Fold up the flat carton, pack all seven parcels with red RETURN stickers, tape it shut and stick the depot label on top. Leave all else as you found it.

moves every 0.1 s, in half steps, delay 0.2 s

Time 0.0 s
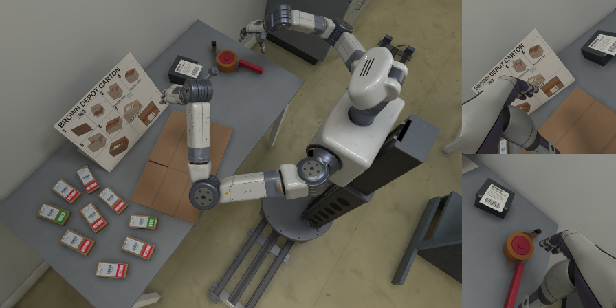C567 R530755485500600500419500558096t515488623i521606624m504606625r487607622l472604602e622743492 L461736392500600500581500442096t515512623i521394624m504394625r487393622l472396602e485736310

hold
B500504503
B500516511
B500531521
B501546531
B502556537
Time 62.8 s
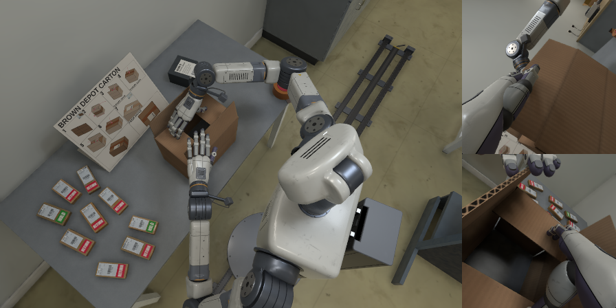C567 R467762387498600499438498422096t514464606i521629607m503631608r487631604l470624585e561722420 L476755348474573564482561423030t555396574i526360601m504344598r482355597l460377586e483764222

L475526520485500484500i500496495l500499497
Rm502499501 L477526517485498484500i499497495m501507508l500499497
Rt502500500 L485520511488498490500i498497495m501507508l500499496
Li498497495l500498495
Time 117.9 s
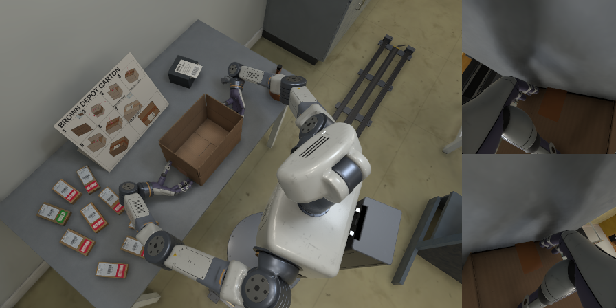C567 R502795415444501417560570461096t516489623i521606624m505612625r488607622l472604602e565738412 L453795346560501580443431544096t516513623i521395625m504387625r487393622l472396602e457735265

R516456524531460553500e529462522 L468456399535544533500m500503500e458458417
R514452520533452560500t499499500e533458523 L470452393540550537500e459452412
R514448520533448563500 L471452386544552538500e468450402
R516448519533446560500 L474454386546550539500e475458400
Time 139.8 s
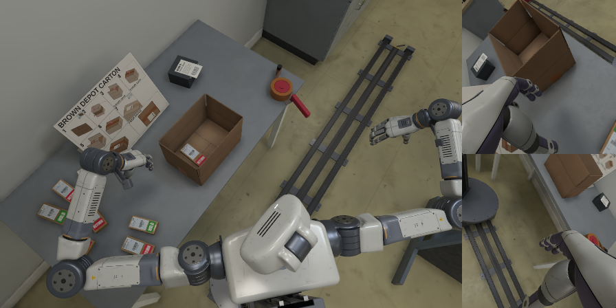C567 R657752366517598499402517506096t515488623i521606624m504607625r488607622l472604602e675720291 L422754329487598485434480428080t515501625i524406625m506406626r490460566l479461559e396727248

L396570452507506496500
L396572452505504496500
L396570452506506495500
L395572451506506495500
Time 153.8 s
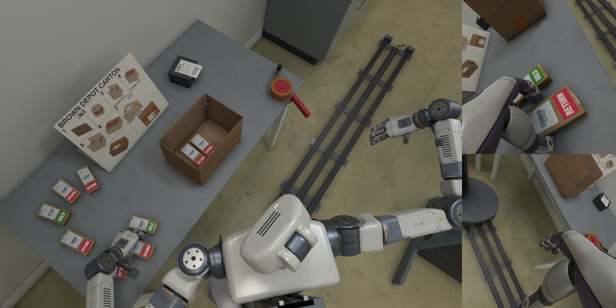C567 R657752366517598499402517506096t515488623i521606624m504607625r488607622l472604602e675720291 L416803274498600495467495406064t515493625i524414625m506413626r490460566l478461559e433720186

Lt500496500i500505500m500505500
Lt500496500i500505500m500505500
Lt500501500i499500500m500502500
Lt500495500i499502500m500502499
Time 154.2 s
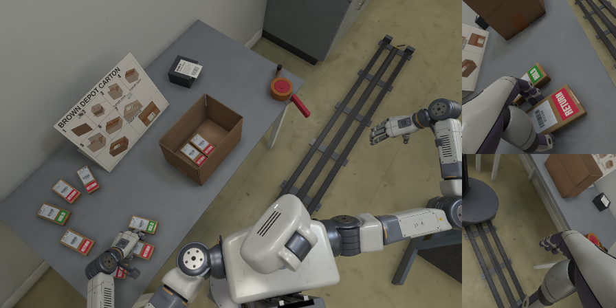C567 R657752366517598499402517506096t515488623i521606624m504607625r488607622l472604602e675720291 L416804275498600495467495406056t515490625i524420625m506419626r490460566l478461559e432720186

Lt501489499i499504499m500504498r500500497l501499498
L500498500t501484498i500507499m500506498l501499497
L500492500
L500482500t501485499i500509500m500508499r500500497l501500498
L500466500l500500498
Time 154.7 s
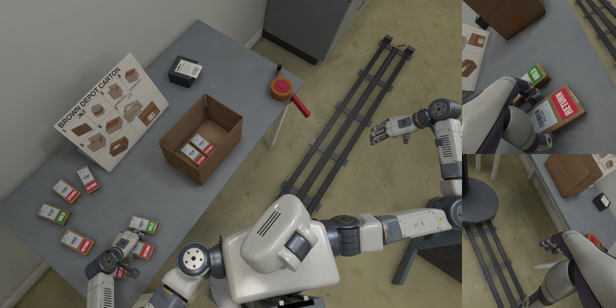C567 R657752366517598499402517506096t515488623i521606624m504607625r488607622l472604602e675720291 L416804274498600495468495406054t515489624i524420625m506420625r490460563l479460557e432720186

L500452500i499509499r500500497l500500498
L500444500
L502448499i499508499r499500497l500499498e518494490
L500466500
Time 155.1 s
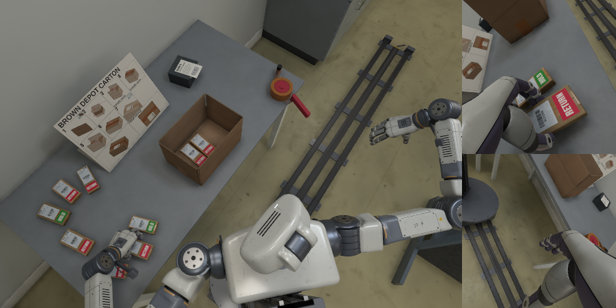C567 R657752366517598499402517506096t515488623i521606624m504607625r488607622l472604602e675720291 L416797274498600495468495406054t515489625i524421625m507421625r491460560l479460554e434718185

L500486500
Lt500484498r500499498l500499498
hold
hold
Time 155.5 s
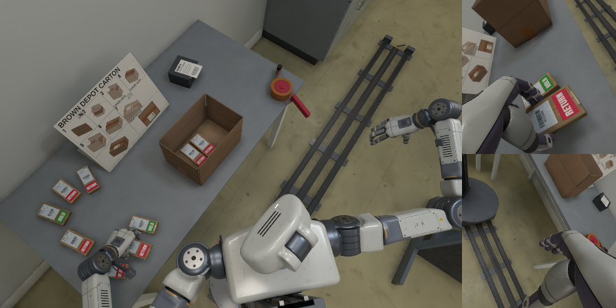C567 R657752366517598499402517506096t515488623i521606624m504607625r488607622l472604602e675720291 L416791274498600495468495406054t515489625i524421625m507421625r490460558l478459553e437718184

Lr500498499
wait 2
L505492512
L509480526498502501500
L519460553496506501500
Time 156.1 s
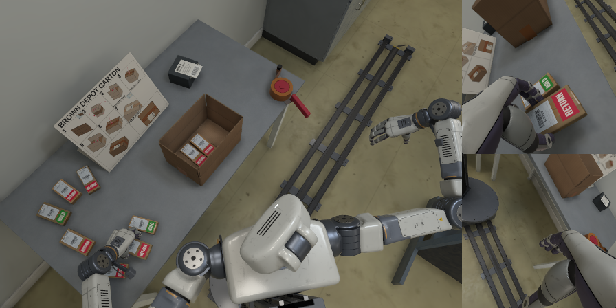C567 R657752366517598499402517506096t515488623i521606624m504607625r488607622l472604602e675720291 L416791274498600495468495406053t514489624i524421625m507420625r490457556l478459551e437718184

L527440574496508501500
L535428594496508501500
L537422602495508504500
L539420604494510502500e412500591
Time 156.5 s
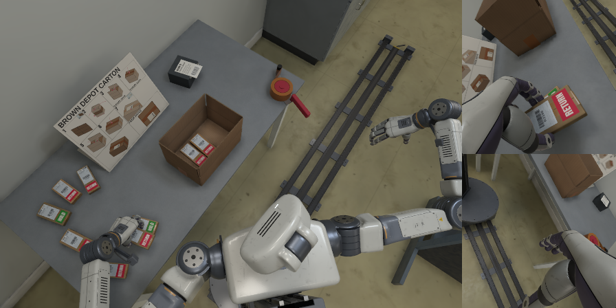C567 R657752366517598499402517506096t515488623i521606624m504607625r488607622l472604602e675720291 L420782286497600493464492407053t514489624i524421625m507420625r490457556l478459551e430715189

L539420604494510502500e411514605
L539420604494510502500e411528618
L537420605495508504500e417536637
L539420604497508503500e427548655
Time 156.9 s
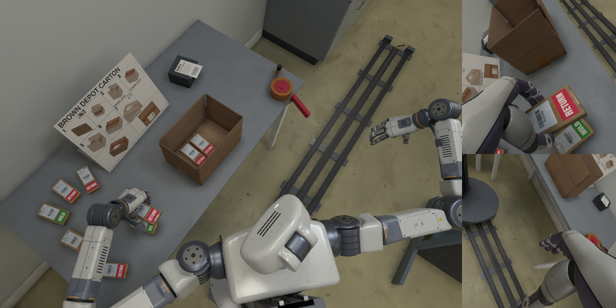C567 R657752366517598499402517506096t515488623i521606624m504607625r488607622l472604602e675720291 L428767306494599489458487410053t514489624i524421625m507420625r490457556l478459551e413714206

L539422604496510501500t502485499m499507499
L544426607494510502500
L551436609494510502500
L562456610495510504500e506540698
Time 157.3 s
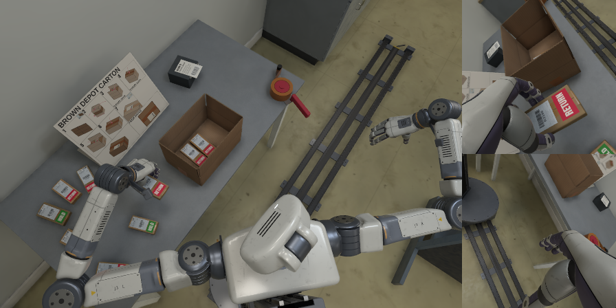C567 R657752366517598499402518506096t515488623i521606624m504607625r488607622l472604602e675720291 L435751326492599486453484413054t515489624i524421625m506420625r490457556l478459551e398723236

L574472611495510504500e527520682
L581486610494510505500e543508671
L584496610494510502500e556502655
L582502609495512504500e563498635
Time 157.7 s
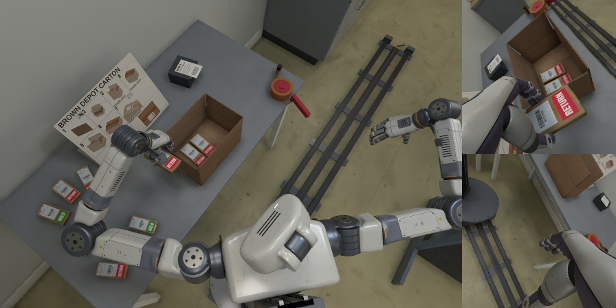C567 R657752366518598499402518506096t515488623i521606624m504607625r488607622l472604602e675720291 L447743348489598483448480417054t515489624i524421625m506421625r490457556l478459551e398732275

L583506606495510504500e569494620
L568532586497508503500
L548568559498506501500t500484498
L523600530
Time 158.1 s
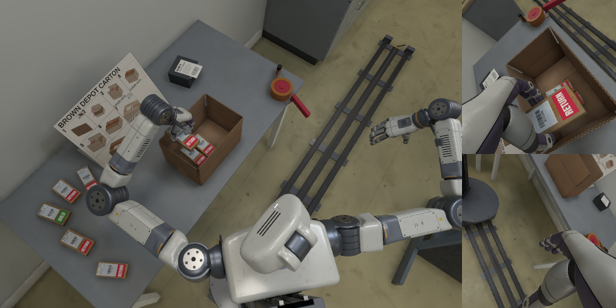C567 R657752366518598499402518506096t515488623i521606624m504607625r488607622l472604602e675720291 L463743369485597479443474422054t515489625i524421625m506421625r490457556l478459551e410731303

L506614510
L497620500
L499626498
L500630500e491550471
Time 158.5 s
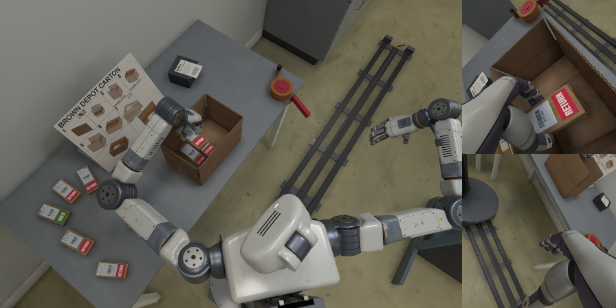C567 R657752366517598499402517506096t515488623i521606624m504607625r488607622l472604602e675720291 L468762375484596479442474423053t515489624i524421625m506420626r490457556l478459551e414739308

L500630500
L499606498
L499576498
L500542500
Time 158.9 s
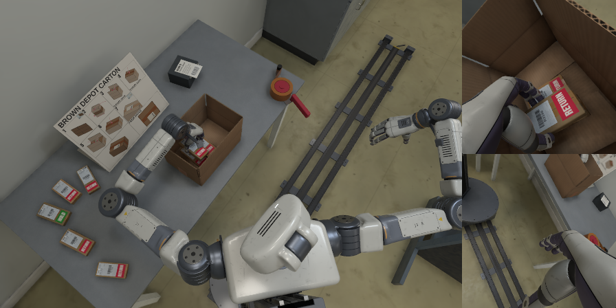C567 R657752366517598499402517506096t515488623i521606624m504607625r488607622l472604602e675720291 L467788374484596479442474423053t515489624i524421625m506420626r490457556l478459551e413749303

L500524500
L500510500
L500504500
hold
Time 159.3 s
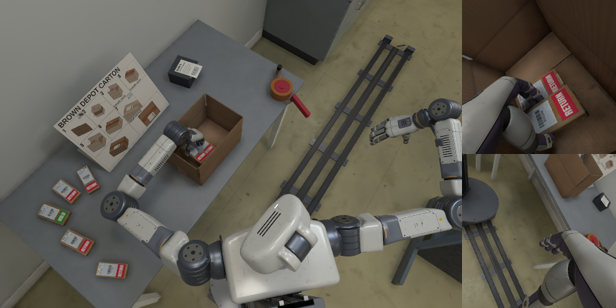C567 R657752366517598499402517506096t515488623i521606624m504607625r488607622l472604602e675720291 L467796374484597479442474423053t515489624i524421625m506420626r490457556l478459551e413753301

hold
Lt500488499i500506499m500506499
Lt500495500i500502500m500502500
Lt500501500i500499500m500499500
Lt500503500i500497500m500497500
Lt500505500i500495500m500495500
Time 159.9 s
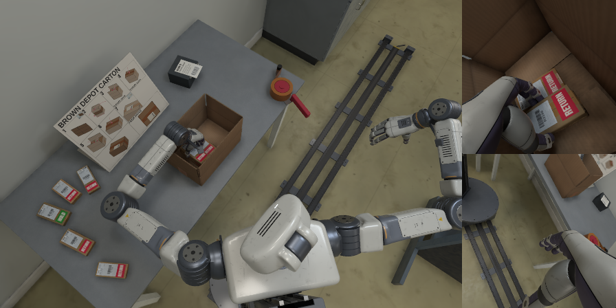C567 R657752366517598499402517506096t515488623i521606624m504607625r488607622l472604602e675720291 L467796374484597480442474423054t515489624i524420625m506420626r490457556l478459551e413754300

Lt500514500i500485500m500485500r500502503l501502502
Lt500510500i500487500m500487500r500502506l501502505
Li500492500r500502506l501502505
Lm500498500r500500502
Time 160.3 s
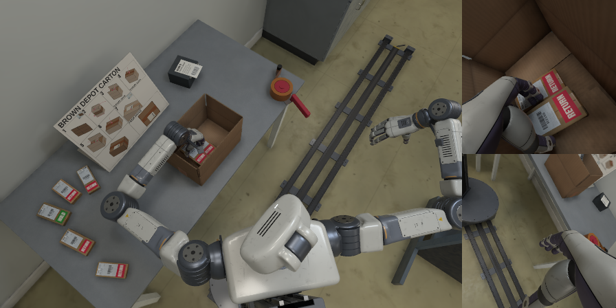C567 R657752366517598499402517506096t515488623i521606624m504607625r488607622l472604602e675720291 L467796374484597480442474423068t514496625i524413626m506413626r490458557l478459551e413754300

Lt501499500r500500502l500500502
Lm500501500r500500502l500500502
L500490500
L500472500r500500502l500500502
L500436500r500500502
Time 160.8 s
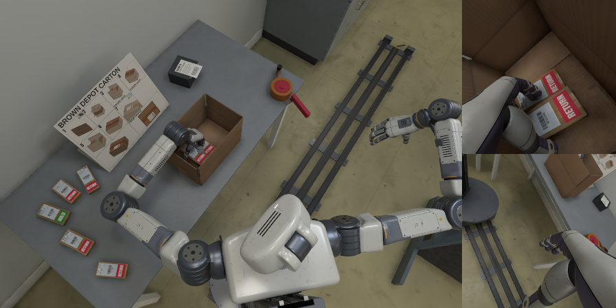C567 R657752366517598499402517506096t515488623i521606624m504607625r488607622l472604602e675720291 L467796374484597480441474423082t515501624i524405626m506405626r490459563l479461557e413754300

L500404500r500500502
L501378502
L503368500e502444524
Re500504500 L500366500e506436529
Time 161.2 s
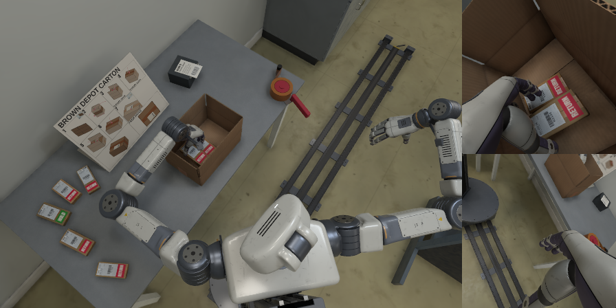C567 R657752366517598499402517506096t515488623i521606624m504607625r488607622l472604602e675720291 L467785374484597480442474423081t515501625i524405626m506405626r490460565l478461559e412750302

L497364497
L486374480
L471390459502498499500
L446430431502496499500
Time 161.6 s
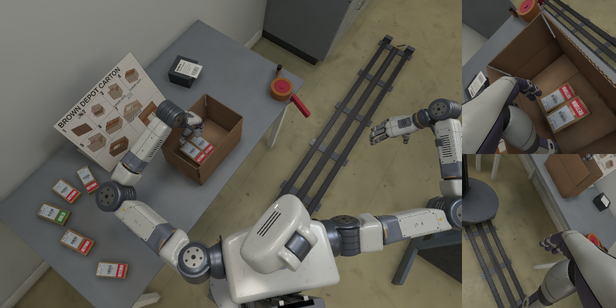C567 R657752366517598499402517506096t515488623i521606624m504607625r488607622l472604602e675721291 L467759374484597480442474423081t515501625i524405626m506405626r490460566l478461559e413738307

L428466406503494497500
L416492393503494497500
L414498390505494496500
L415502394503496497500
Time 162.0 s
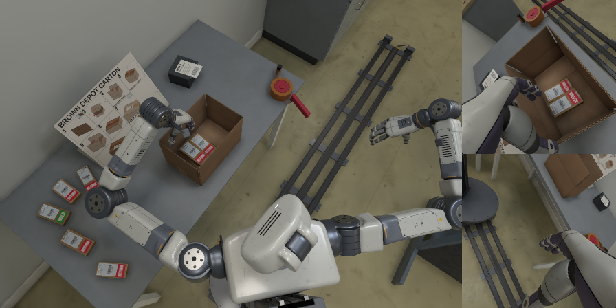C567 R657752366517599499402517506096t515488623i521606624m504607625r488607622l472604602e675721291 L459743362485597481443476421081t515501625i524405626m506405626r490460566l478461559e407733299

L413510398503496497500
L409524406503494497500
L403538414503494497500
L401548421503494497500
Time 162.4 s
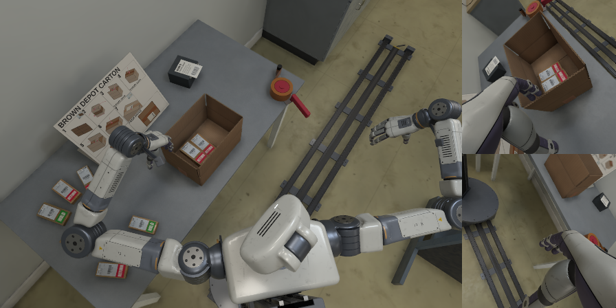C567 R657752366517599499402517506096t515488623i521606624m504607625r488607622l472604602e675721291 L441744341488598484445480419081t515501625i524405626m506405626r490460566l478461559e397732270

L398554427503494497500e526440343
L400556430503494497500e535448372
L399558431504494499500e540458392
L398560430504494499500e538472415
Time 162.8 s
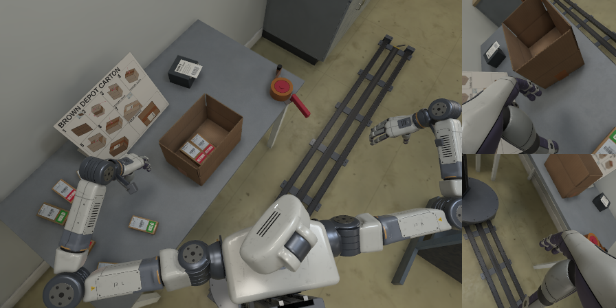C567 R657752366517598499402517506096t515488623i521606624m504607625r488607622l472604602e675720291 L422752325491599486448483416081t515501625i524405626m506405626r490460566l478461559e398722236

L398560430506494498500e535480430
L398560430505494496500
L399560431503496497500
L399560431504496499500
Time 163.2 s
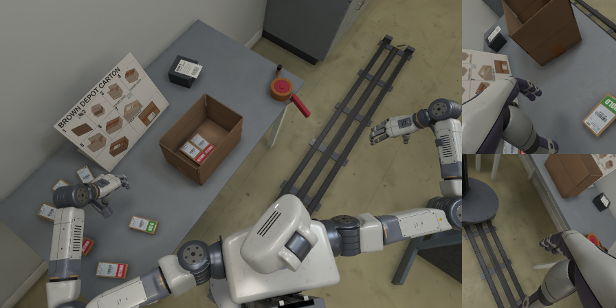C567 R657752366517598499402517506096t515488623i521606624m504607625r488607622l472604602e675720291 L402764312493599489452487413081t515501625i524405626m506405626r490460566l478461559e405716218

L399560431504494499500
L399558431504494499500
L400558433504496499500
L403558433504496499500
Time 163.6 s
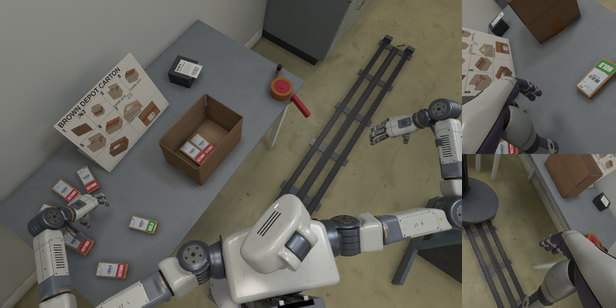C567 R657752366517598499402517506096t515488623i521606624m504607625r488607622l472604602e675720291 L382776298496600492455491411081t515501625i524405626m506405626r490460566l478461559e409716211

L410554438503496497500
L427542449502496499500
L450528466
L476514484
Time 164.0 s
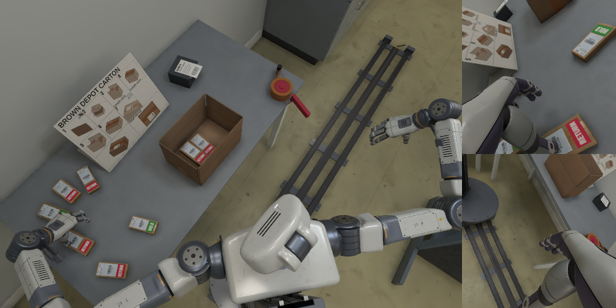C567 R657752366517598499402517506096t515488623i521606624m504607625r488607622l472604602e675720291 L363787285498600495458494410081t515501625i524405626m506405626r490460566l478461559e408719213

hold
hold
hold
L500522497500498500500t500496500i500503500m500504500
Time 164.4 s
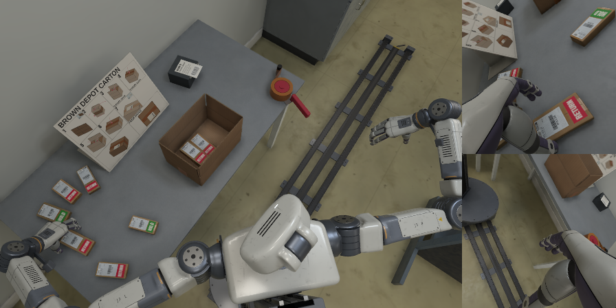C567 R657752366517598499402517506096t515488623i521606624m504607625r488607622l472604602e675720291 L356791280498600495458495409081t515501625i524405626m506405626r490460566l478461559e406721215

L502544496
L502558496500498500500t500496500i500503500m500504500
L502556499t500496500i500503500m500505500
L500542500t500496500i500503500
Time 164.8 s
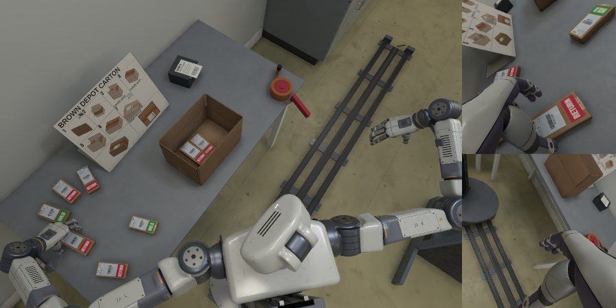C567 R657752366517598499402517506096t515488623i521606624m504607625r488607622l472604602e675720291 L357795280498600495459495409076t515498625i524407626m506408626r490460566l478461559e406722215

L500526500t499496500i500503500m500505500
Lt499496500i500503500m500505500
L500504500t500496500i500503500m500505500
Lt500496500i500504500m500505500
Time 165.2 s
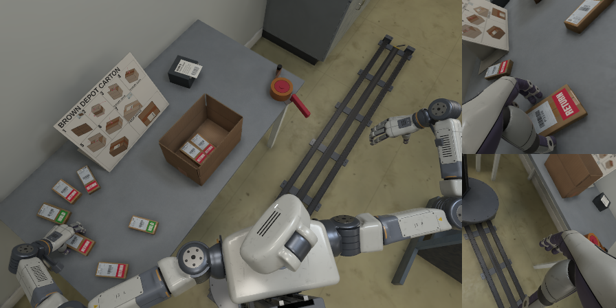C567 R657752366517598499402517506096t515488623i521606624m504607625r488607622l472604602e675720291 L357804280498600495459495409067t515494625i524410626m506413626r490460566l478461559e405724217

Lt500496500i500504500m500506500
Lt500501500i500504500m500500499
Li500504500
Li500504500
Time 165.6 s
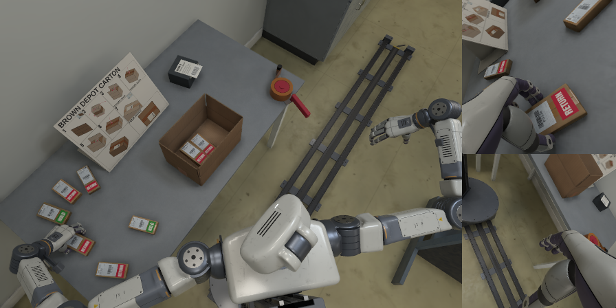C567 R657752366517598499402517506096t515488623i521606624m504607625r488607622l472604602e675720291 L357804280498600495459495409059t515491625i524415626m506418626r490460566l478461559e405724218

L500498500i500504500
L500492500t500497500i500501500m500501500
L500482500t501491500i500502500m500504500r500500499l501500499
L500466500t501485499i499505499m500506499r500500497l501500497
L502452499t501485499i499507499m500506499
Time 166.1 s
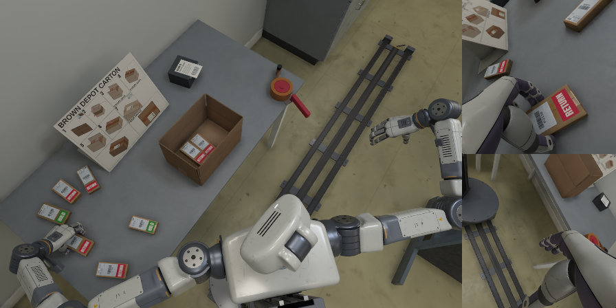C567 R657752366517598499402517506096t515488623i521606624m504607625r488607622l472604602e675720291 L357804280498600495459495409059t515493625i524419626m506417625r490460566l478461559e405724217

L502444499t500485499i499509499m500508499r500500497
L500446500r500500497l501499498
L500466500m500508499l501499498
L500486500r500500497l500500498
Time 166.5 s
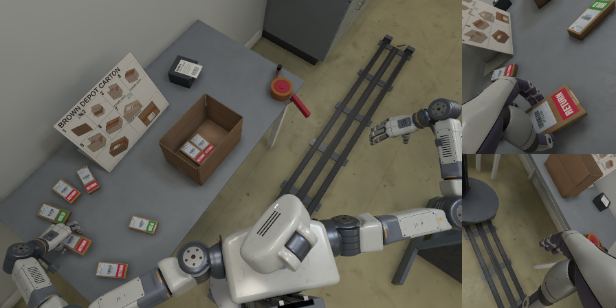C567 R657752366517598499402517506096t515488623i521606624m504607625r488607622l472604602e675720291 L357796279498600495459494409056t515490625i523419625m506419625r490460563l479461556e406722215

Lr500500497l500500498
hold
Lt501484498r500499498l500499498
hold
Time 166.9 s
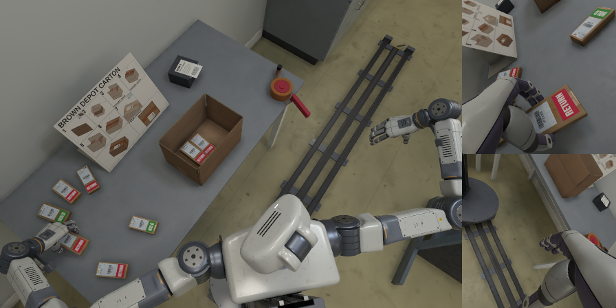C567 R657752366517598499402517506096t515488623i521606624m504607625r488607622l472604602e675720291 L357791279498600495459495409056t515490625i523419625m506419625r491460559l479460554e407721214

hold
L513492510r499499499l500499499
L529482522498500501500
L558466540497502503500
L579452556497504503500r500499499
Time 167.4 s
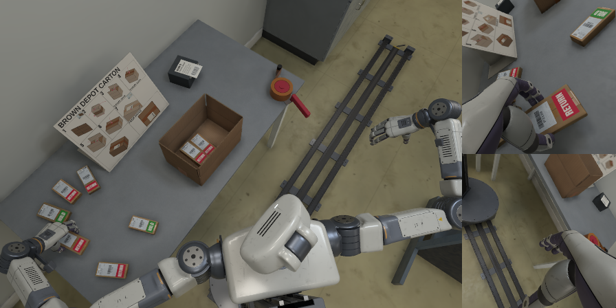C567 R657752366517598499402517506096t515488623i521606624m504607625r488607622l472604602e675720291 L357791280498600495459495409056t515490624i523419625m506419625r490459557l479459552e407721214

L596442566497506503500
L601440572494506502500
L602440573494504502500
L602440573494504502500
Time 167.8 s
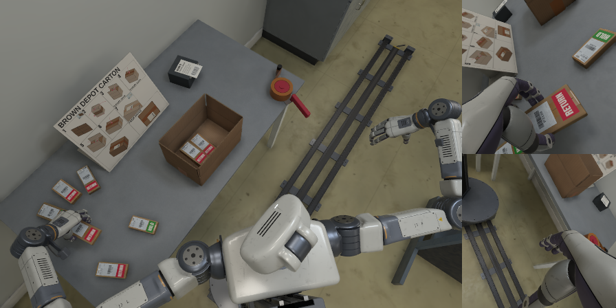C567 R657752366517598499402517506096t515488623i521606624m504607625r488607622l472604602e675720291 L371783290496600493457492410056t515490624i523419625m506419625r490458556l478459551e409717211

L601440572496504501500
L602440573496506501500
L602440573496506501500
L601440572496506501500
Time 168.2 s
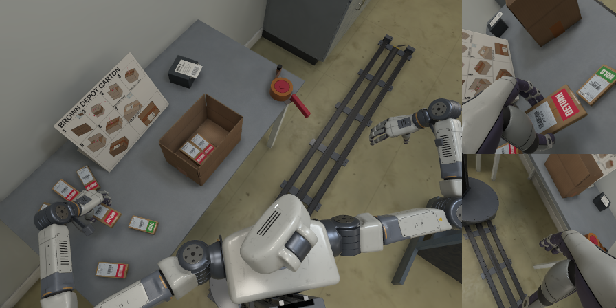C567 R657752366517598499402517506096t515488623i521606624m504607625r488607622l472604602e675720291 L391771304493599489455487412056t515490624i523419625m506419625r490458556l478459551e408714213

L601440572496504501500
L602440573495504504500
L602442573495504504500
L601444572494504502500
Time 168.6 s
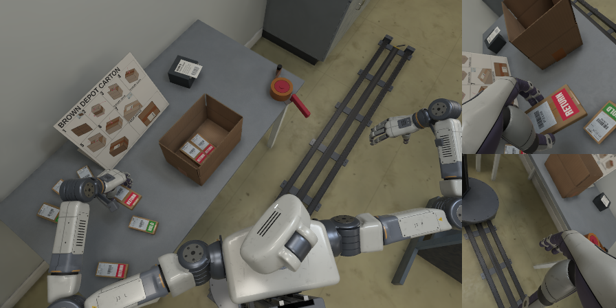C567 R657752366517598499402518506096t515488623i521606624m504607625r488607622l472604602e675720291 L412759318491599486452484414056t515490624i523419625m506419625r490458556l478459551e402716225

L602446579496506501500e478570674
L600454586496506501500e500558687
L596468594494506502500e521538687
L594482601494504502500e539522677
